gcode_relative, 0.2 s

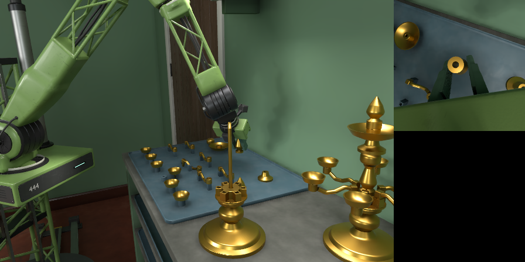R 763 314 830, 11 61 -79, 99 -17 0, 30. Base. Camera 1014 -697 1170, -37 89 -25, 93 37 -5

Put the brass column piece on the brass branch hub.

G91 G1 X8.5 Y-38.3 Z24.1 A-0.1 B-0.1 C-5.0 S16.4
